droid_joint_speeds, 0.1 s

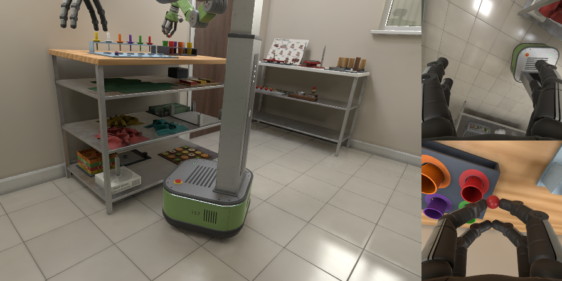R joints 39 12 40 74 137 137 17, 520 -506 999, 33 -7 -94, 24 97 1, 15, tips 18 -13 147, 18 18 147, -18 7 144, -18 -8 144. L joints 51 -22 89 48 113 156 153, 333 504 987, 0 0 -100, 0 -100 0, 126, tips 18 74 147, 18 -74 147, -18 -74 147, -18 74 147. Torso joints 741. Base. Camera -342 1299 962, 25 -91 -34, -95 -29 7

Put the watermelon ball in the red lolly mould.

[0.17, 0.26, -0.30, -0.20, 0.30, -0.37, 0.07, 1.00, 0.000, 0.000, 0.000, 0.000, 0.000, 0.000, 0.000, 0.000, 0.000, 0.000, 0.000, 0.000, 0.00, 0.00, 0.00, 0.00, 0.00, 0.00, 0.00, 0.00, 0.000, 0.000, 0.000, 0.000, 0.000, 0.000, 0.000, 0.000, 0.000, 0.000, 0.000, 0.000, 0.000, 0.000, 0.000, 0.00]
